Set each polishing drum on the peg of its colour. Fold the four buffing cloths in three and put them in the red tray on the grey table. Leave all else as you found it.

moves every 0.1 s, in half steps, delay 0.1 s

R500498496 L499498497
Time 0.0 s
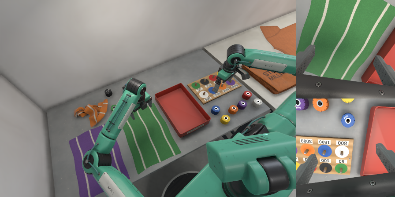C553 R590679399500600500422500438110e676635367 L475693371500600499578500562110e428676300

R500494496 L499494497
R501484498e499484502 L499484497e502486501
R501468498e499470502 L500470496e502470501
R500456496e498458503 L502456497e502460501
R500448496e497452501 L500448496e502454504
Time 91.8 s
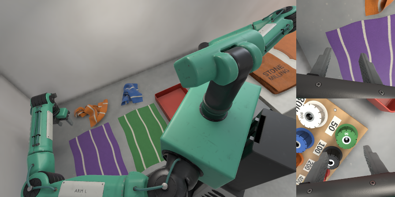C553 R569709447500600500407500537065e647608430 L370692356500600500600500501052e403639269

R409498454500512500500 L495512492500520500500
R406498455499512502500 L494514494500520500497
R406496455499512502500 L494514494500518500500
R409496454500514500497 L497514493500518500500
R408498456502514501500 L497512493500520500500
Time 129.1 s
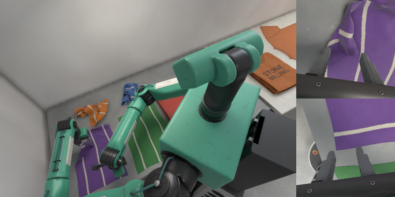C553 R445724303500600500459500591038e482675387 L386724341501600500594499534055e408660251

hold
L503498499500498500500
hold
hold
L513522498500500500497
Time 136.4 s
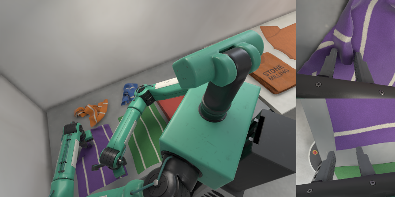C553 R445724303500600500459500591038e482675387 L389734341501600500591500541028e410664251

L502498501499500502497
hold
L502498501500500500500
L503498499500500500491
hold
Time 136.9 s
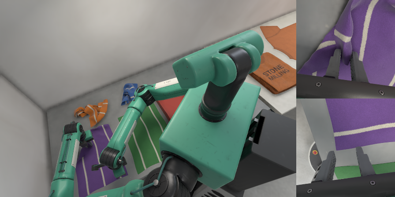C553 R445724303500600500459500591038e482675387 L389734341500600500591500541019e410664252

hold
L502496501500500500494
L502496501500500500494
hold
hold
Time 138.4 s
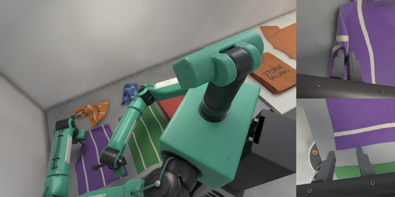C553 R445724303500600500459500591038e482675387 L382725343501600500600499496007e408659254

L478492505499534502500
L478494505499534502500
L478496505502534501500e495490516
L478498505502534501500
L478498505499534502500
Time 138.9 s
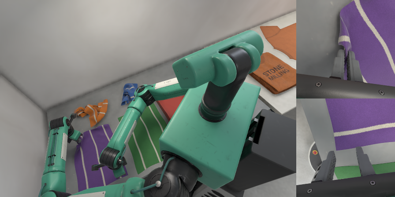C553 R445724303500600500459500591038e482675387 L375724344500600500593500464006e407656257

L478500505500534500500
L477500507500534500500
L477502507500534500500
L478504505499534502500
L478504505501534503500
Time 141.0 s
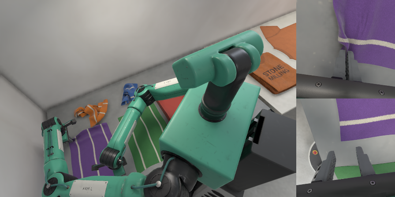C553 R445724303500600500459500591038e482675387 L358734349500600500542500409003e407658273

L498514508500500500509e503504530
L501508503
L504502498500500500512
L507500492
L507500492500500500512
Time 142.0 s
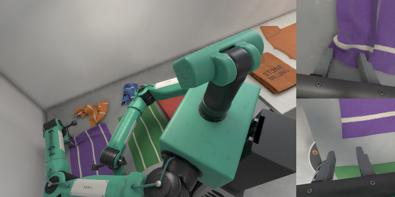C553 R445724303500600500459500591038e482675387 L358737348500600500542500409046e408659273

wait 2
L503500499
hold
L503496499
L504476498
L504452493500500500497
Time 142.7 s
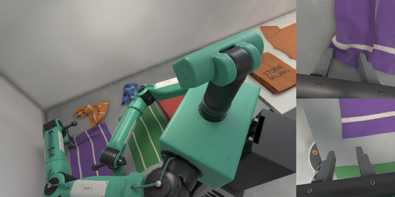C553 R445724303500600500459500591038e482675387 L358736348500600500542500409046e408659272

L512432477
L523430458
L533452434e495476420
L541480417500500500497e502486408
L544496408e511492401
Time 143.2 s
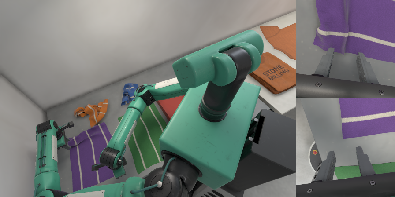C553 R445724303500600500459500591038e482675387 L363722337500600500542500409040e406652258

L545500406498500499497
L545498406
L546498409501500498497
L546500409
L545500406498500499497
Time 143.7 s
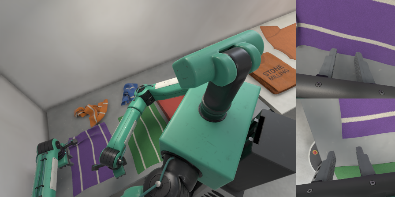C553 R445724303500600500459500591038e482674387 L375722312500600501542501409034e411650230

L545498406
L544498408
L543498409
L541498413500500500496
L535498430
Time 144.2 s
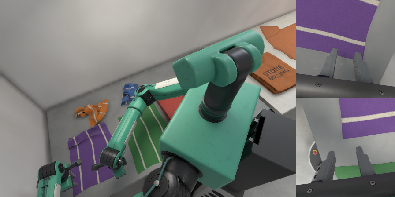C553 R445724303500600500459500591038e482674387 L386722287500600500542500409027e423645207

L525498452
L515498476
hold
hold
hold
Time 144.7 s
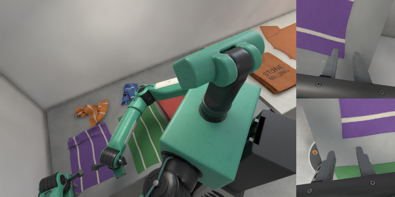C553 R445724303500600500459500591038e483674387 L391722278500600500542500409027e430641197

R488518500500500500495 L494518506
R472538500500500500488 L485540510e481512524
R465546500 L482552510
R467542501 L482546510
R481532500 L493534508
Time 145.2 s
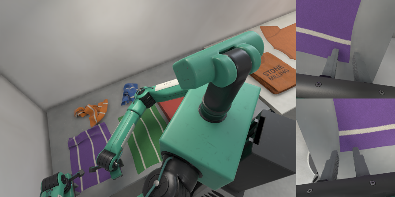C553 R439732303500600500459500591026e483676384 L387731279500600500542500409027e427643201

R498520499 L501520503
R503512499 L504512500
R502508501 L503508499
R502504501
hold
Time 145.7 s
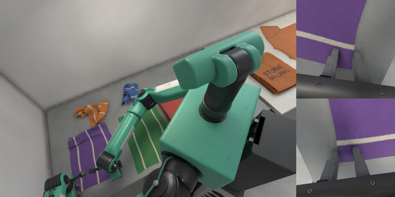C553 R437737303500600500459500591026e483677383 L386737280500600500542500409027e425646203

hold
R502502501 L502500501
R501502503 L502502501
R502502504
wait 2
R502504501500500500492 L502502501500500500491
hold
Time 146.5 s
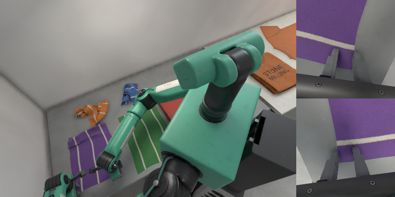C553 R437737303500600500459500591026e483678383 L386737280500600500542500409027e425646203

hold
hold
R501502503500500500492 L503502499500500500494
hold
hold
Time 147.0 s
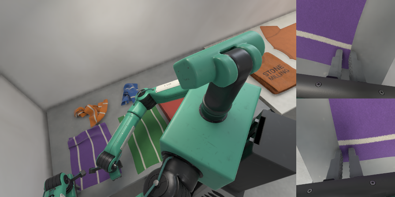C553 R437737303500600500459500591011e483677383 L386737280500600500542500409013e425646203

R503504502500500500496 L503502499500500500495
hold
R502502501502500501495 L503502499500500500495
hold
R502504501500500500500
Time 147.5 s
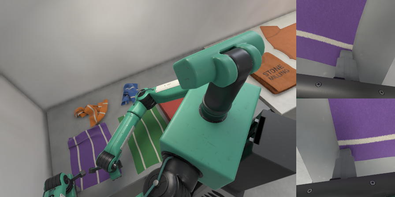C553 R437737303500600500459500591000e483677383 L386737280500600500542500409000e425646203

hold
hold
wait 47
R502496501 L503494499
R503488502500500500524 L502488501500500500524
R500484507 L500484507
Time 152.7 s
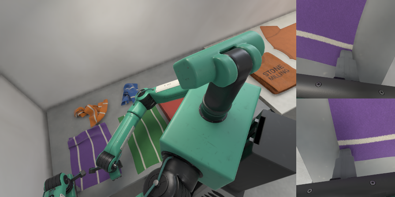C553 R437737303500600500458500591001e483677383 L386736280500600500542500409000e425646203

R498486511500500500528e502500504 L499486513500500500540
R496492514 L498490515
R497498512 L496496514
R499506509 L498504508
R502512504 L501512503
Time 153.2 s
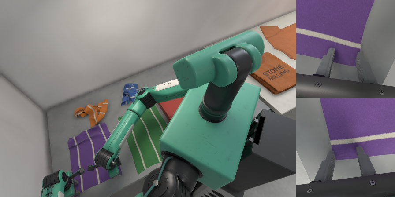C553 R436735305500600500458500591040e483677384 L385734283500600500542500409040e424646205

R502512501 L503512499
R502510501 L503510499
hold
hold
L502502501
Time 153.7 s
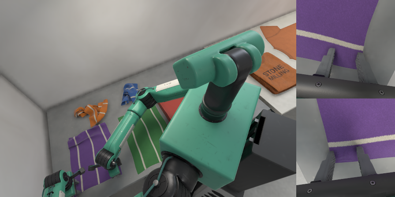C553 R435737306500600500458500591040e484678384 L385737283500600500542500409040e424647206

hold
R502502501500500500490 L503502502500500500490
R502502501500500500490 L504502500500500500490
L503502499500500500490
R502502501502500501503 L503502499500500500503
R502502501502500501495 L503502499500500500495
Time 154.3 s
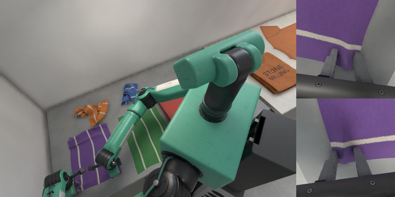C553 R435737306500600500458501591030e484678384 L385737283501600500542500409030e424647206

hold
hold
hold
R503502502500500500492 L503502499500500500493
hold
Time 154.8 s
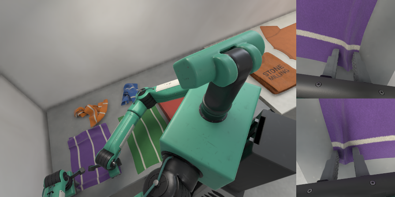C553 R435737306500600500458500591025e484678384 L385737283501600500542500409025e424647206

hold
hold
R501502503500500500494 L503502499499500502493
hold
hold
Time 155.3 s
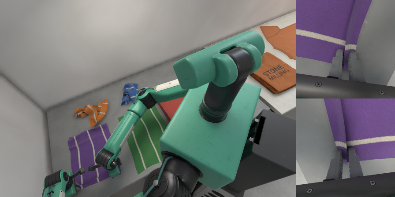C553 R436737306500600500458500591012e484678384 L385737283500600499542500409012e424647206

hold
R502502501500502500496 L502502501500500500496
hold
hold
hold
R502502504502500501495 L503502499500500500495
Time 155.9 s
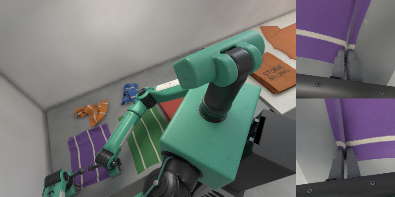C553 R435737306500600500459501591006e484678384 L385737283500600499542499409006e424647206

hold
hold
R502502501500500500500
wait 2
Re497494501
Re490480505
R502504501e484468507
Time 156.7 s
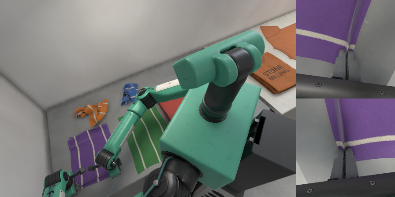C553 R436737306500600500458500591002e483677384 L385737283500600499542499409002e424647206

R503502502e485468505 L504500500
R508494498e492480502 L508492495
R513484494 L513482489
R521478485 L520476482
R528478477 L529478480
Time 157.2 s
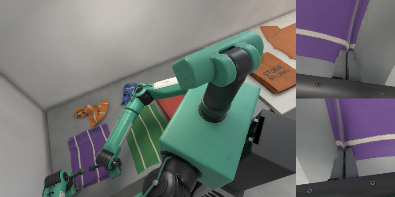C553 R436736305500600500459500591002e480671386 L386735282500600499542499409002e425646204

R533488473 L533486473
R535496470 L534494471
R537498471 L534500471
R535498472 L535500472
R534500474 L535498472
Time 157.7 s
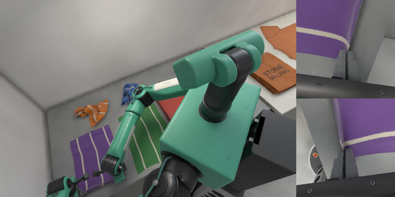C553 R445733298500600500458500591002e480671383 L394733275500600500542500409002e430642197

R533498473 L533498473
R527498479e497498486 L525498478
R517500487e494490491 L518498485
R509500496
R505498499
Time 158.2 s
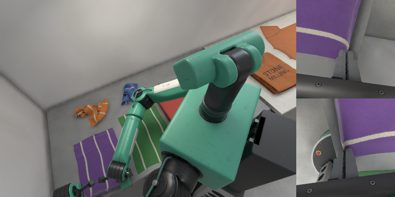C553 R451733292500600500459500591002e479671379 L401733268500600500542500409002e435639191

hold
hold
hold
R501488505 L501488505
R497476512 L498476511
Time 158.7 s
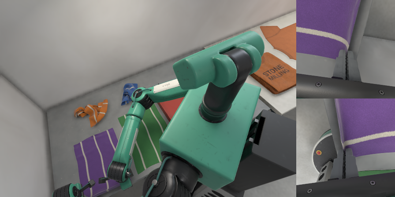C553 R452733291500600500459500591002e479671379 L401732268500600499542499409002e435639191

R496468519 L495470516
R493468524 L494468522
R490466529 L491466527
R489464533 L489466533
R486468543 L485468540
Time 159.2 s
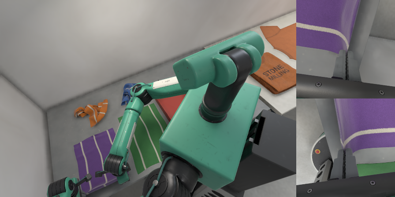C553 R449724297500600500459500591002e478667384 L399724274500600500542499409002e433639193

R483472548 L484472546
R480480556 L481480551
R479488558 L480488556e464510544
R478500559 L479498558502500501500
R476508558 L478506555
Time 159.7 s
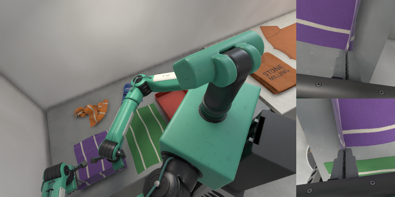C553 R443719311500600500459500591002e479663395 L393720287500600500542499409002e426642202

R478518555 L481518551
R482526550 L482524550
R485532545 L486530543
R486534538 L487532537
R489534530 L491532530
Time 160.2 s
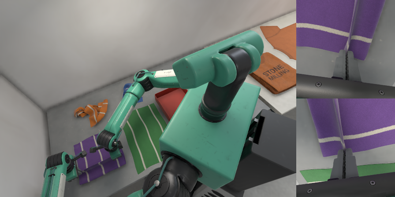C553 R437727326500600500459500591002e483664405 L387727301500600500542500409002e417649216

R493532524 L493530524
R496530519 L495528516
R497526512 L498524511
R499514506 L500512507
hold
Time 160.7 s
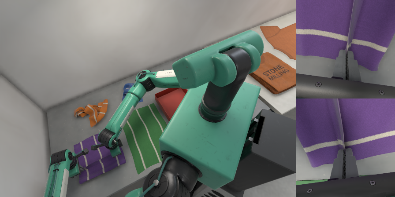C553 R435735330500600500459500591002e485667407 L385734306500600500542500409002e416653221

hold
L503500499
R503498499500500500540 L503500499500500500540
R503498499500500500540 L503500499500500500540
R503498499500500500533 L503498499500500500533
hold
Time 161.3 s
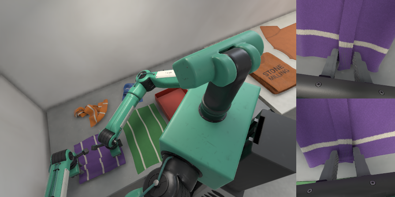C553 R435735330500600500459500591038e485667407 L385734306500600500542500409039e416653221

hold
hold
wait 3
R501496503514500508505 L499494509513500506505
R501492505528500515500 L495492516528500512500
R502488504535500516500 L497490512535500516500
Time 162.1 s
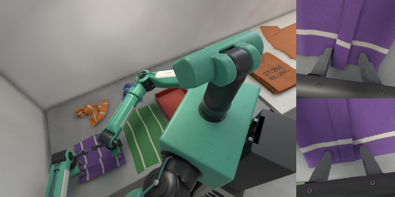C553 R435735330498600504459496591055e484666406 L385734306499600504542504409051e416653220

R500490504533500515500 L498488508535500516500
R498490508533500515500 L499490509535500516500
R497490512533500515500 L497490512533500515500
R496492519522500511500 L497492517522500511500
R494496522510500503500 L494494522510500503500
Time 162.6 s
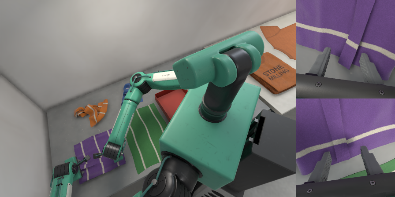C553 R434732332484593534462462584055e478659396 L384732309484593534539538416055e423652208

R492494528 L492492528
R491488527 L491486527
R490484524 L493482524
R493482524 L491480523
R491484530496500500500 L490484529496500500500e479500534
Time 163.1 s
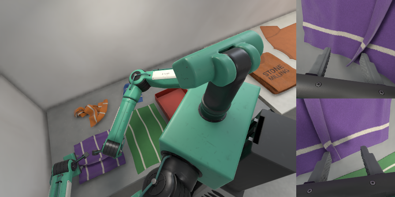C553 R431730339483591538462458583055e478656399 L381730316483591538538542418055e422653211

R485488536489500495500 L487488537489500495500
R484494542482500491500 L484494542481500493500
R483498543478500489497 L484498542477500491497
R487496537480500490500 L485494536481500493500
R490492529485500493493 L488490528485500493494
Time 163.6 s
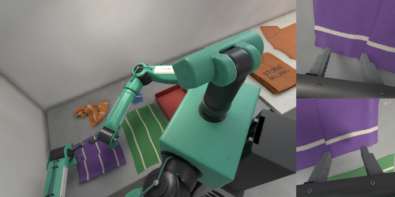C553 R427728348488596527460470587054e482655410 L376728325488596527540530413054e414654225

R487488532484500492500 L483488527484500492500
R482486541479500492495 L479488534479500492494
R480488549477500491500 L475486541477500491500
R481488547478500489500 L478484540477500491500
R485488536484500492500 L482486529481500493500
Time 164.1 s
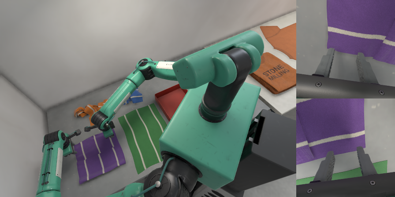C553 R422726358495599510459489590042e487655420 L370725334496599510541511410042e408654244

R491490523489500495500 L489490519489500495500
R498492511494500499500 L495494509494500499500
R502496501497500501497
R503498499500500500497 L504496500500500500500
hold
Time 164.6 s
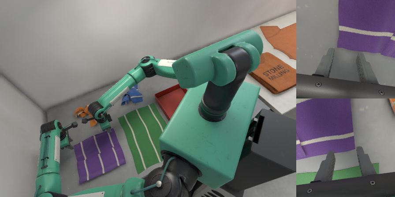C553 R419724364500600500458500591039e489656423 L367724339500600500541500409042e406653256

hold
hold
R505518499 L505520499
R508540498 L509540496
R510550499 L511548497
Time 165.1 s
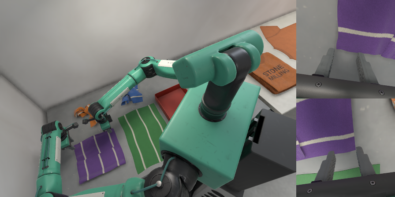C553 R420727364500600500458500591039e489656423 L368727338501600500541500409042e406654255

R510544499 L509544496e504516509
R505534499 L508534498
R503522499 L504520500
R503512499 L502512501
R504508500 L503508499
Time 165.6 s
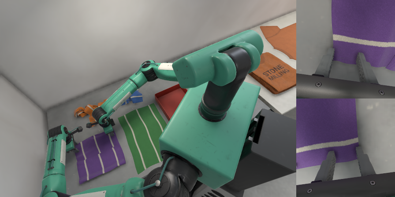C553 R421737364500600500458500591039e490662421 L369736338500600500541500409042e407658256

L503502499500500500497
hold
hold
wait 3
R502504501500500500493 L502502501500500500493
hold
